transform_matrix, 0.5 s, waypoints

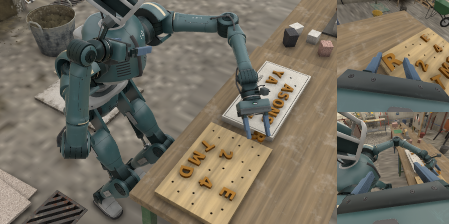R 279 -164 375, 2 93 -38, 99 4 13, 110. L 666 31 59, 60 -57 -56, -69 -72 -1, 58. Base. Camera 947 -882 1020, -43 58 -69, 80 60 1
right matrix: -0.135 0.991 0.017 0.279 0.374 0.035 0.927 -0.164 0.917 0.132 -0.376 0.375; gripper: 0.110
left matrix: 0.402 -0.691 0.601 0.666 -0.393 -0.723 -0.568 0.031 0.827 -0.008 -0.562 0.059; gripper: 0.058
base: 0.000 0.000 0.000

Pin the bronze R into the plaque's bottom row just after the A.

right matrix: -0.135 0.991 0.017 0.279 0.375 0.035 0.926 -0.163 0.917 0.132 -0.377 0.375
left matrix: 0.406 -0.691 0.598 0.596 -0.387 -0.723 -0.573 0.225 0.828 0.001 -0.561 0.059; gripper: 0.048
